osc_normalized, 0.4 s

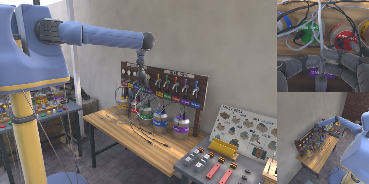R 873 -121 358, 15 0 -99, -9 100 -2, 4, tips 0 -16 160, 15 8 161, -15 14 161. Base. Camera -212 -1355 845, 61 73 -31, 77 -64 2

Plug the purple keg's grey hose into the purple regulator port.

[0.101, 0.011, 0.006, 0.000, 0.000, 0.000, 1.00, 0.000, 0.020, -0.015, 0.000, -0.008, -0.003, 0.000, -0.019, -0.009, 0.000, 0.000, 0.000]
